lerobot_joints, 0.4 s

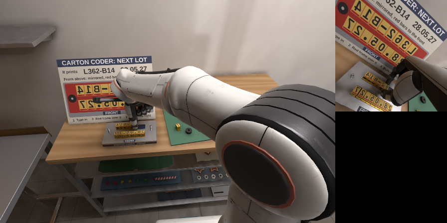R joints -33 3 112 -41 48 38, 548 254 47, -9 -2 -100, 100 -2 -9, 11, tips 30 35 177, 31 71 175, 9 62 105, -14 57 94, -31 56 87. Torso joints 381. Base. Camera 24 152 593, 73 -5 -68, -7 -100 0
{"j1.pos": -32.5, "j2.pos": 3.4, "j3.pos": 112.2, "j4.pos": -40.5, "j5.pos": 47.7, "j6.pos": 38.0, "grip.pos": 8, "thumb_x.pos": 30.0, "thumb_y.pos": 34.5, "thumb_z.pos": 177.5, "index_x.pos": 31.0, "index_y.pos": 70.8, "index_z.pos": 174.8, "middle_x.pos": 8.6, "middle_y.pos": 61.9, "middle_z.pos": 105.4, "ring_x.pos": -13.8, "ring_y.pos": 56.9, "ring_z.pos": 93.9, "little_x.pos": -31.0, "little_y.pos": 55.7, "little_z.pos": 87.3, "t1.pos": 381.0, "forward.pos": 0.0, "left.pos": 0.0, "turn_left.pos": 0.0}

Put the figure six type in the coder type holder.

{"j1.pos": -32.5, "j2.pos": 3.4, "j3.pos": 112.2, "j4.pos": -40.4, "j5.pos": 47.8, "j6.pos": 37.9, "grip.pos": 17, "thumb_x.pos": 30.7, "thumb_y.pos": 29.3, "thumb_z.pos": 177.3, "index_x.pos": 30.8, "index_y.pos": 81.3, "index_z.pos": 177.6, "middle_x.pos": 8.5, "middle_y.pos": 61.2, "middle_z.pos": 105.7, "ring_x.pos": -13.8, "ring_y.pos": 56.9, "ring_z.pos": 93.8, "little_x.pos": -31.2, "little_y.pos": 55.4, "little_z.pos": 87.0, "t1.pos": 381.0, "forward.pos": -0.1, "left.pos": 0.0, "turn_left.pos": 0.0}
